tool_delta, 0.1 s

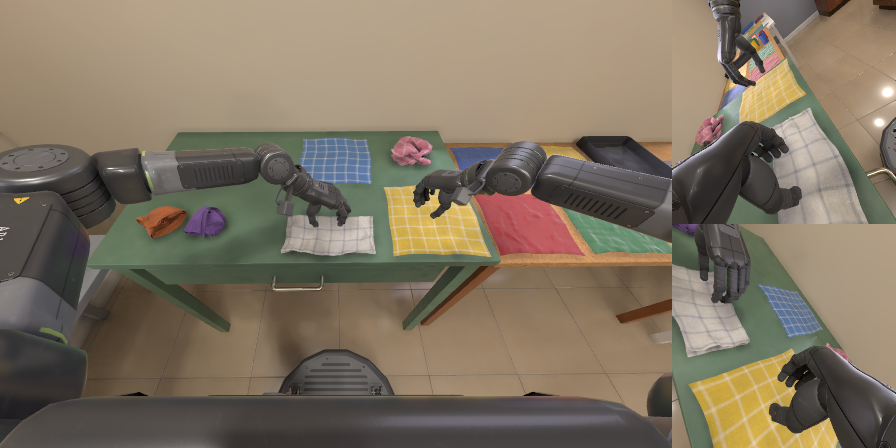R 235 458 396, -1 100 1, -56 -1 83, 32, tips 15 24 124, 21 70 125, 4 70 126, -13 71 122, -28 72 109. L -22 497 380, 0 100 1, -99 0 -14, 50, tips 15 -14 124, 21 -79 126, 4 -79 125, -12 -79 122, -28 -82 109. Base. Head 0 52. Camera 1413, 0 80 60, 100 0 0

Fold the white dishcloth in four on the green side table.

R501495502500500499501t500500500i500500500m500500500r500500500l500500500 L505496512501500511499t500500500i500500500m500500500r500500500l500500500 B500500500
